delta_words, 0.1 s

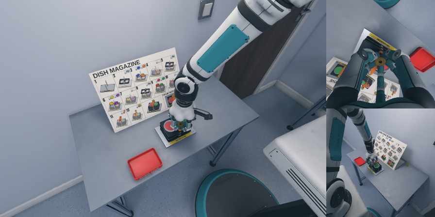R 76 577 372, 0 100 0, -99 0 -14, 21, tips 0 -18 147, 18 -6 147, 11 14 147, -11 15 146, -19 -5 146. Base. Camera 687, 0 78 62, 100 0 0

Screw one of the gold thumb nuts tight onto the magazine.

R right 0 cw 25 close 15t500511494i484505491m489488491r509487491l515503492 B500500500
